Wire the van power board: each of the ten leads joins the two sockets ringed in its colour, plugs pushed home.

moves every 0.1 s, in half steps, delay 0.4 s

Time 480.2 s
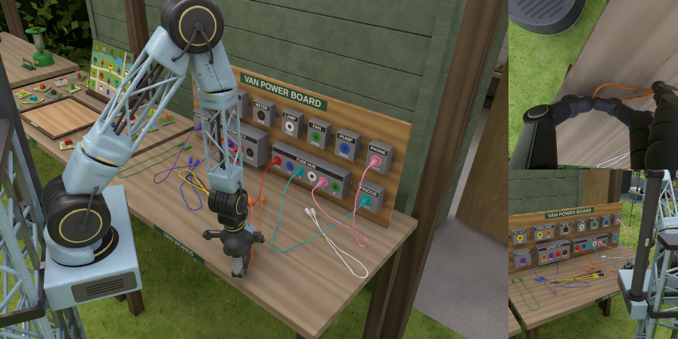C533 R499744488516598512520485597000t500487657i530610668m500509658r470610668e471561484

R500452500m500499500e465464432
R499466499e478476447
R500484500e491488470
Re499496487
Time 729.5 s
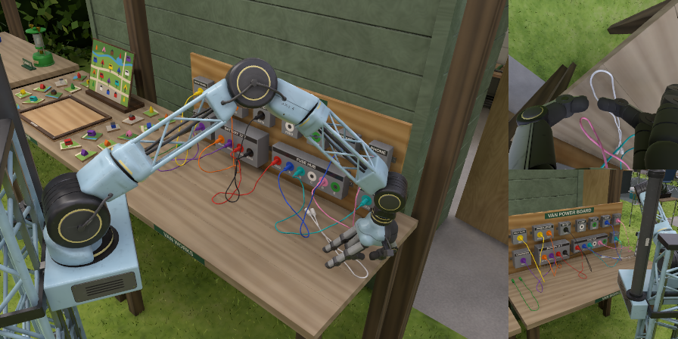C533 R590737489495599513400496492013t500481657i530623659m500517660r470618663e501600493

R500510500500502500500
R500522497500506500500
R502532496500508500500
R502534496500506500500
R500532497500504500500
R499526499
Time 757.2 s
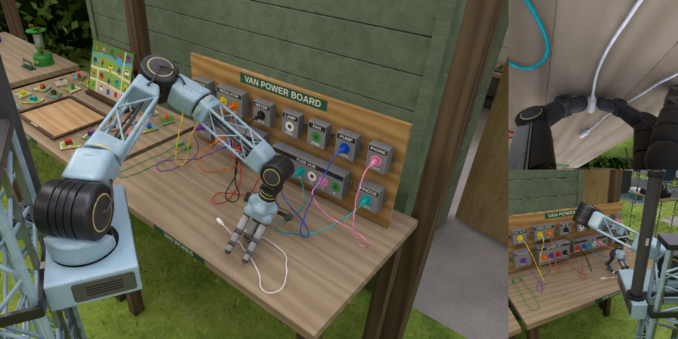C533 R502746526471596505463494407012t500479657i530625657m500515660r470624657e430625564

Rt500505498i500491507r500493506
Rt500507498i500492506m500490495r500492506
Ri500492506r500492506
R500504500i500492506r500492506
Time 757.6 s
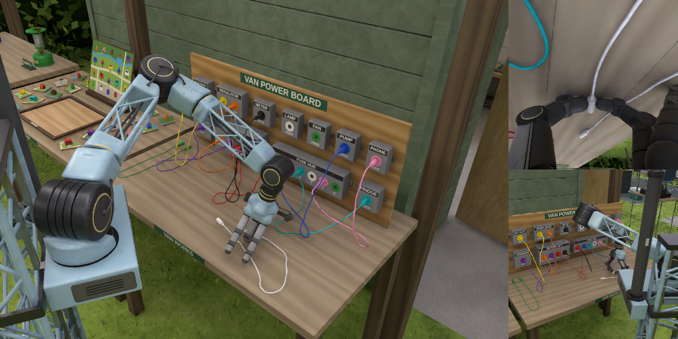C533 R502747526471596505463494407009t500480657i530624657m500513660r470624658e430625564

Rm500490496r500492505
R500498500t500512494i500492506m500481489r500492505
R499484499t500519489m500471480r500493504
R497462497t500522486i500492506m500468475r500492504
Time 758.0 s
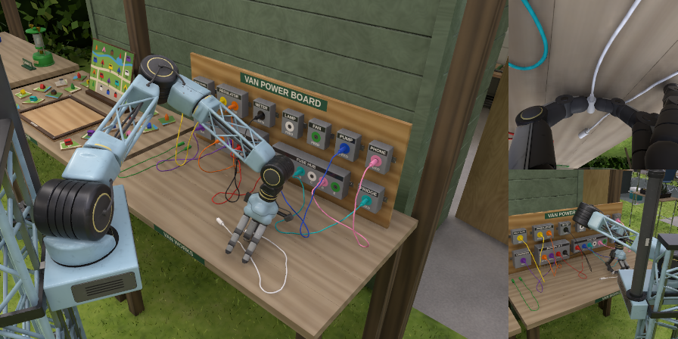C533 R502747525471596504463493407008t500480657i530620661m500512659r470614665e430625565

R496438496t500522487i500492505m500468477r500493504
R493416490499506501500t500519489i500492505m500472481r500491504e478450488
R489398485494518503500t500515491i500492505m500476485r500491504e469448487
R498402491488534508500t500514492i500492505m500477486e482462489
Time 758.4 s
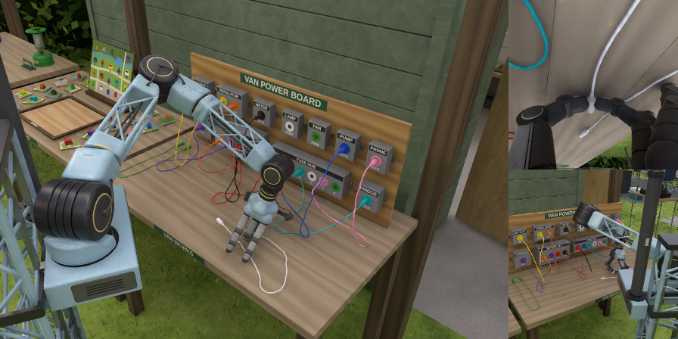C533 R502745525471595504463492407007t500481657i530615665m500511659r470605671e429624564

R517424506481552515500t500516490i500492505m500474483e509490495
R536454524478564520500t500518488i500494503m500471479r500500501e537518499
R547474533478568523500t500520486i500497501m500469476r500501499e558530498
R551484535482570525500t500522485m500466473r500502499e575532494
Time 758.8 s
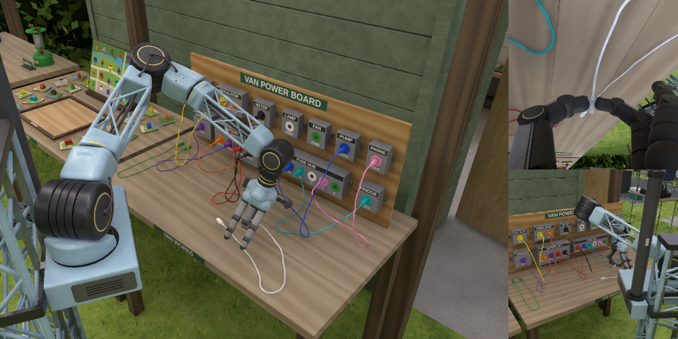C533 R501729524471595505457491410006t500482658i530605671m500511660r470595676e424614562

R552494536485570528500i500499500e583530487
R552500536489570529500i500497501e592504470
R552502536492570529500e600464447
R552500536497570530500e604436427
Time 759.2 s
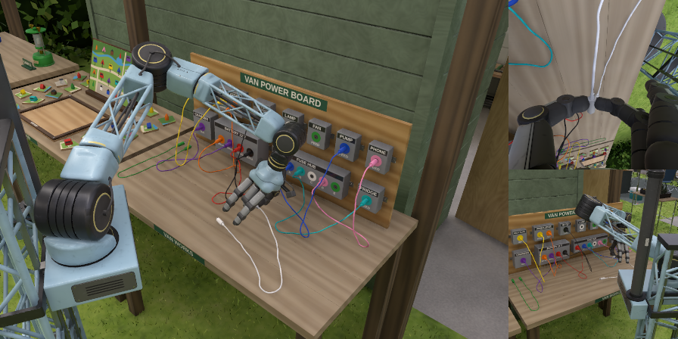C533 R506717527462592505426473438006t500482658i530597676m500511660r470593677e430615561

R552502539500570530500e595450429
R550502541504570529500e585464433
R548504543507570529500e574472438
R550506543511568527500
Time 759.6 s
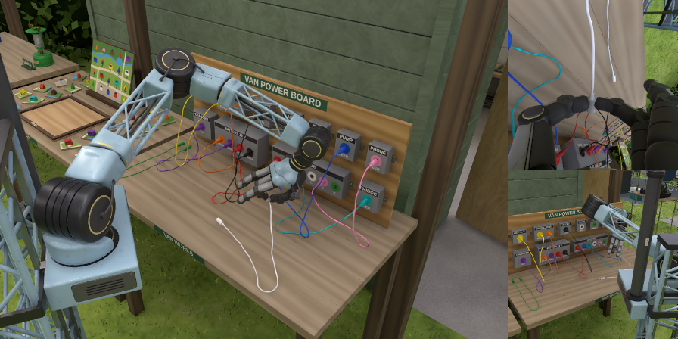C533 R517716536450585518413452484006t500482658i530595676m500511660r470594676e448615555

R552508548514566525500
R554512553513552518500
R557514556509532510500
R553516555506516503500
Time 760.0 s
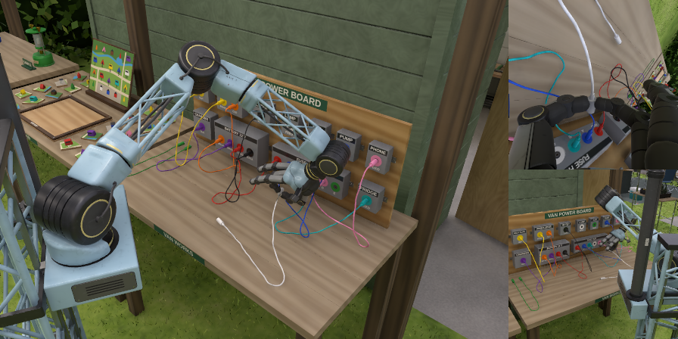C533 R527716545449573545428435525006t500482658i530595676m500511660r470594676e466607541

R544516552503508500500e517530504
R534512540e513528505
R525508531e508520503
R518506519
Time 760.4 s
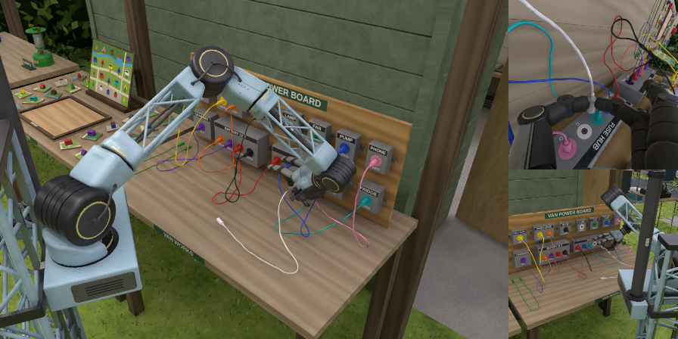C533 R538718556460563567450424542006t500482658i530595676m500511660r470594676e474609536

hold
hold
hold
R499498501
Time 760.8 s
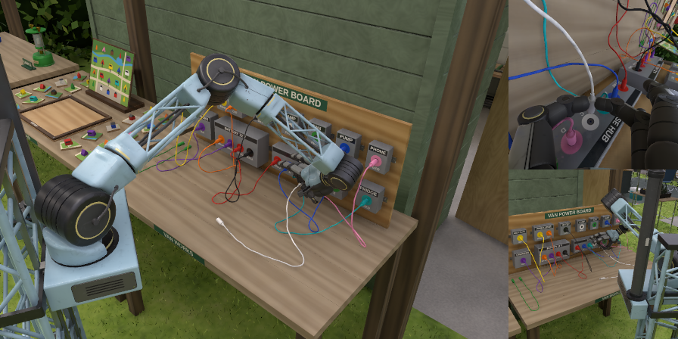C533 R546721565462562569452423543006t500482658i530595676m500511660r470594676e477614536

R500498503
R504498504500496500500
R508496506
R508498506500496500500
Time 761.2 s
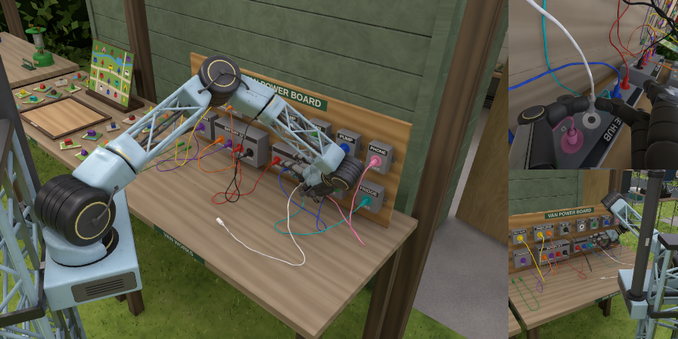C533 R547721566462562569452423543006t500482658i530595676m500511660r470594676e478615536

R508496506500494500500
R510496508499494499500
R510496508499494499500
R508496509
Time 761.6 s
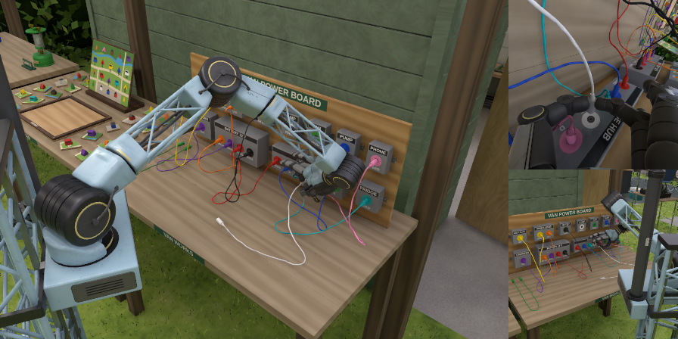C533 R548721566461562569452423542006t500482658i530595676m500511660r470594676e478616536

R508498509500496500500t500523485m500465473
R507500510
R505500509
R505500509
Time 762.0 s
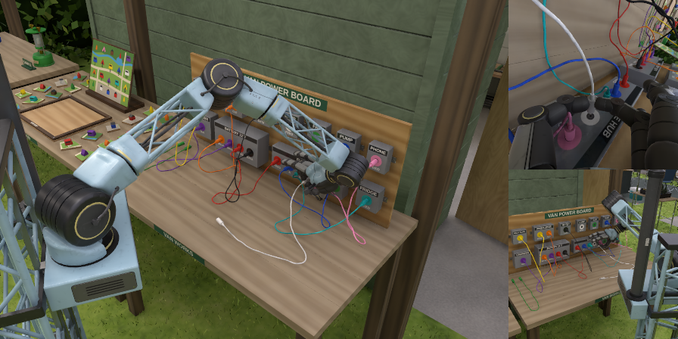C533 R549720568459562567450423540006t500482658i530595676m500511660r470594676e480617535

R507500510
R507500510
R508500509
R509498510
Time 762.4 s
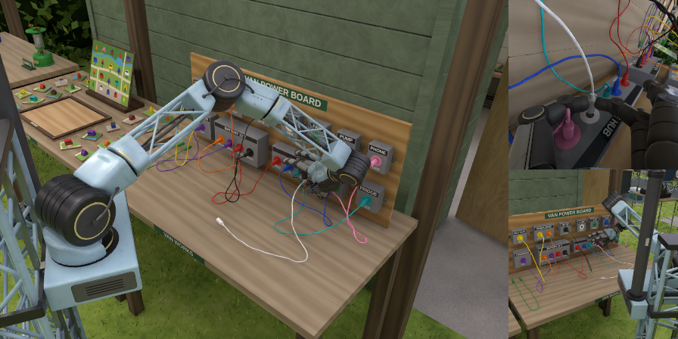C533 R550721570458561567450423539006t500482658i530595676m500511660r470594676e481618535

R509498513
R509500513
R511498512
R513500515
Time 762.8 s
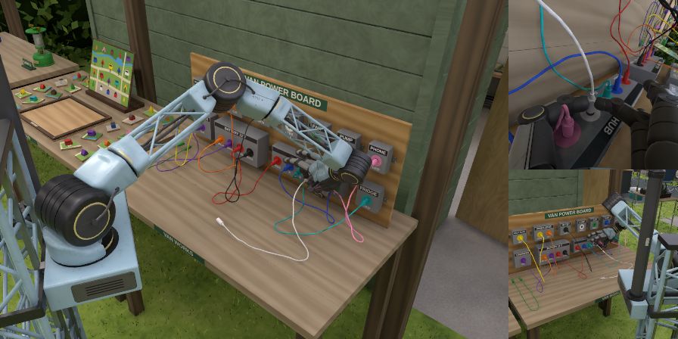C533 R552721571458562567450423539006t500482658i530595676m500511660r470594676e481619535

R501502501500500500500
hold
hold
hold
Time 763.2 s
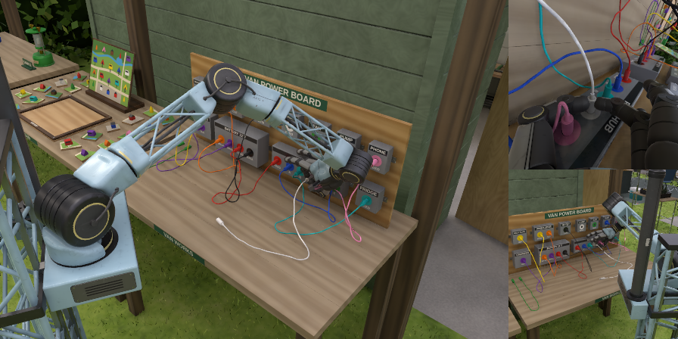C533 R553721572458562566450423540006t500482658i530595676m500511660r470594676e482620535

hold
hold
R501500504
R500500503
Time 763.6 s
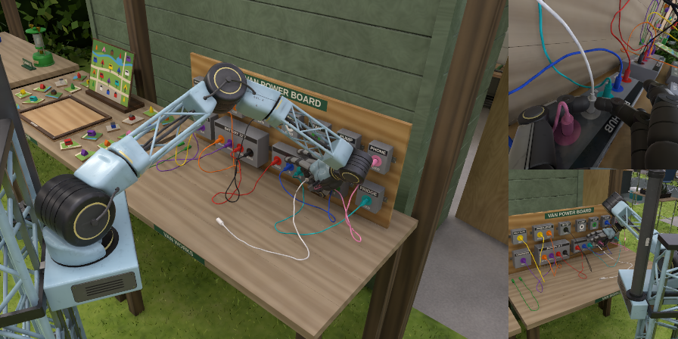C533 R552721572458562567450423540006t500482658i530595676m500511660r470594676e482620535

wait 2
Rt500522486i500503499m500468475r500503498
R503500503t500513492i500514493m500482487r500515492
Rt500502498i500523486m500500497r500526484
Rt500497500i500522486m500507500r500522487
Ri500516489m500508500r500515490
R497500500i500510492m500507501r500509493
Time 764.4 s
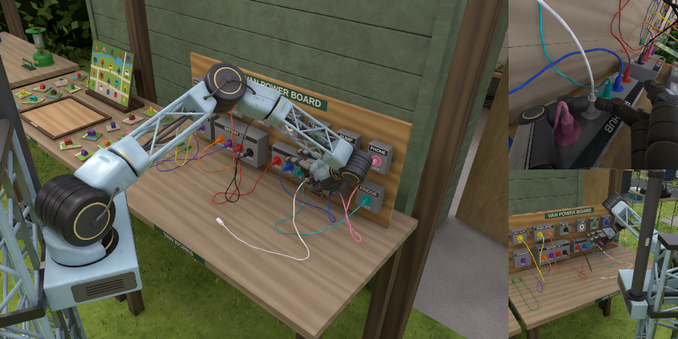C533 R552721572458562567450423540006t500482658i530596676m500511660r470595676e482620535

R482500484t500498500m500503500
R466500463
R446498438t500499500m500499500
R433498420t500497500m500501500
